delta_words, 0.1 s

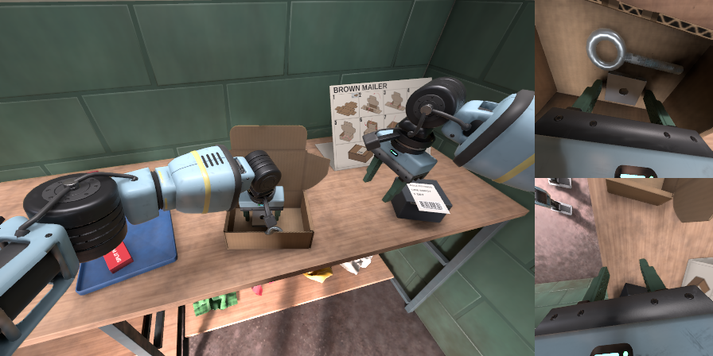R 256 352 387, -11 99 9, -41 -13 90, 54. L -15 509 433, -1 98 22, -100 0 -2, 74. Base. Head 0 40. Camera 527, 0 64 77, 100 0 0

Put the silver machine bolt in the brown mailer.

R right 0 L up 11 B500500500 E500500
